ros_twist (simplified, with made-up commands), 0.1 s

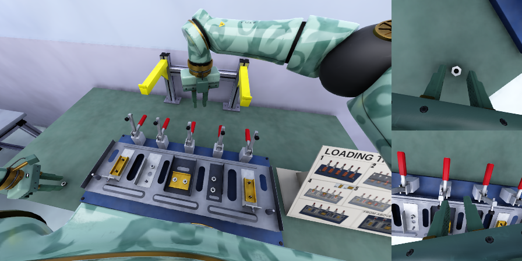R 499 64 276, 1 -1 -100, 34 -94 2, 24. L 192 603 28, 22 -26 -94, -74 -67 1, 36. Base. Head 10 52. Camera 132 13 589, 61 11 -79, 17 -98 0

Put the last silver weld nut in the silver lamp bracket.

right_twist: {linear: {x: 0.000, y: 0.000, z: 0.000}, angular: {x: 0.00, y: 0.00, z: 0.00}}
right_gripper: {position: 0.024}
left_twist: {linear: {x: 0.007, y: -0.005, z: -0.035}, angular: {x: 0.00, y: 0.00, z: 0.00}}
left_gripper: {position: 0.036}
cmd_vel: {linear: {x: 0.000, y: 0.000}, angular: {z: 0.00}}
head: {pan: 0.00, tilt: 0.00}
